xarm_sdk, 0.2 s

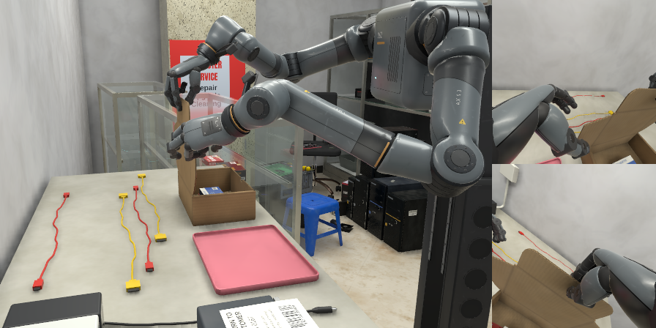R 653 -11 282, 11 4 -99, 96 25 11, 0, tips 17 38 123, 24 52 125, 6 53 123, -13 40 65. L 602 195 213, 18 -75 -64, -97 -24 1, 65, tips 17 -6 124, 27 -88 125, 6 -87 125, -13 -40 66. Base. Camera 528 1137 419, -3 -97 -25, -100 4 0
right.set_servo_cartesian([652.9, -10.8, 282.2, 173.4, -0.6, 104.6])
right.set_gripper_position(0)
right.move_thumb(16.7, 37.9, 122.9)
right.move_index(23.9, 51.9, 125.0)
right.move_middle(5.6, 52.6, 123.3)
right.move_ring(-13.1, 40.3, 65.0)
left.set_servo_cartesian([602.1, 195.1, 213.3, 179.0, -50.0, -75.4])
left.set_gripper_position(576)
left.move_thumb(16.6, -5.9, 123.6)
left.move_index(27.3, -87.6, 124.6)
left.move_middle(5.6, -87.2, 124.9)
left.move_ring(-13.1, -39.8, 66.1)
base.move(0.0, 0.0, 0.0)

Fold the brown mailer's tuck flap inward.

right.set_servo_cartesian([643.2, -14.8, 276.5, 164.1, -0.4, 104.7])
right.move_thumb(19.8, 61.0, 112.4)
right.move_index(22.9, 37.0, 118.7)
right.move_middle(5.6, 42.9, 118.6)
right.move_ring(-13.2, 40.3, 62.0)
left.set_servo_cartesian([601.5, 194.4, 213.9, 179.1, -50.0, -75.4])
left.set_gripper_position(580)
left.move_thumb(16.6, -6.0, 123.6)
left.move_index(27.5, -87.7, 124.6)
left.move_middle(5.6, -87.4, 124.9)
left.move_ring(-13.3, -39.9, 65.4)
